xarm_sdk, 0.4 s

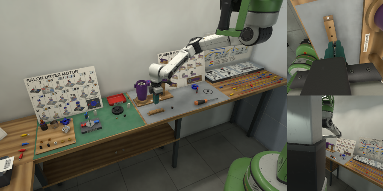R 775 173 85, 0 0 -100, 82 -57 0, 8. Base. Camera 290 1051 793, 46 -70 -55, -84 -53 -3
arm.set_servo_cartesian([774.9, 173.0, 85.5, 179.9, -0.2, 55.2])
arm.set_gripper_position(71)
base.move(0.0, 0.0, 0.0)

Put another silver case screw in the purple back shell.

arm.set_servo_cartesian([818.4, 127.6, 161.8, 179.9, 0.0, 55.3])
arm.set_gripper_position(0)
